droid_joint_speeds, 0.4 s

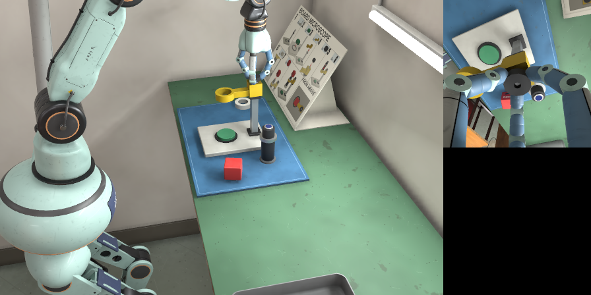R joints -9 19 80 -1 72 62, 512 82 221, 0 1 -100, 60 -80 -1, 26, tips 0 -22 146, 19 9 146, -18 10 146. Torso joints 249. Base. Camera 159 -1113 852, 17 80 -58, 97 -22 -3

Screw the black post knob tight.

[0.00, 0.00, 0.00, 0.00, 0.00, 0.59, 0.92, 0.000, 0.000, 0.000, -0.001, 0.005, -0.001, -0.002, -0.003, -0.001, 0.000, 0.000, 0.000, 0.000]
